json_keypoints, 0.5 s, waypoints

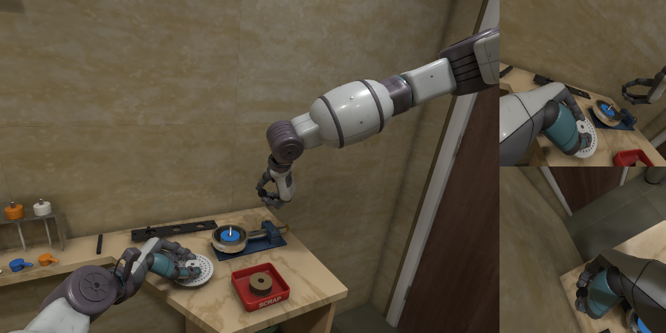R 691 -341 117, 82 6 -58, -50 -43 -75, 18, tips 21 39 153, 34 77 154, 9 78 154. L 581 -40 36, -13 -86 -49, -98 17 -4, 14, tips 22 -34 152, 23 -82 154, 9 -54 84. Base. Camera 98 157 476, 76 -56 -33, -57 -82 6
{"right": {"points": [593.4, -347.8, 185.7, 700.9, -332.8, 131.1, 681.7, -349.3, 102.2], "thumb": [20.6, 38.6, 152.6], "index": [33.5, 76.7, 154.3], "middle": [9.4, 78.2, 154.0]}, "left": {"points": [596.6, 63.9, 94.7, 564.3, -36.7, 35.4, 597.4, -42.5, 36.8], "thumb": [22.2, -33.8, 152.4], "index": [23.0, -81.8, 154.1], "middle": [9.0, -53.8, 83.9]}, "base": [0.0, 0.0, 0.000]}

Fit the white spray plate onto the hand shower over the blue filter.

{"right": {"points": [592.7, -347.8, 185.4, 696.4, -336.0, 125.1, 684.7, -346.1, 107.4], "thumb": [21.8, 51.7, 148.8], "index": [32.3, 70.5, 152.4], "middle": [9.0, 70.2, 151.1]}, "left": {"points": [601.9, 45.7, 169.8, 576.2, -55.9, 110.6, 595.8, -59.4, 111.4], "thumb": [24.6, -37.1, 152.2], "index": [23.4, -77.7, 153.5], "middle": [9.0, -55.4, 80.9]}, "base": [-0.2, 0.0, 0.000]}
